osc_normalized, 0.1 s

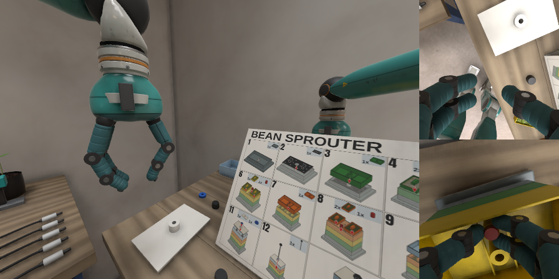R 635 -346 140, -3 -4 -100, -71 -71 5, 7, tips 0 -13 145, 12 11 146, -12 11 146. L 404 130 213, 0 0 -100, 48 -88 0, 25, tips 0 22 145, 12 -21 147, -12 -21 146. Base. Camera 201 4 313, 98 5 -20, 5 -100 0

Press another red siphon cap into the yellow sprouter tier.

[0.000, 0.000, -0.014, 0.000, 0.000, 0.000, 1.00, 0.000, 0.000, 0.000, 0.000, 0.000, 0.000, 0.000, 0.000, 0.000, 0.000, 0.000, 0.000, 0.000, 0.000, 0.000, 0.59, 0.000, 0.000, 0.000, 0.000, 0.000, 0.000, 0.000, 0.000, 0.000, 0.000, 0.000, 0.000]
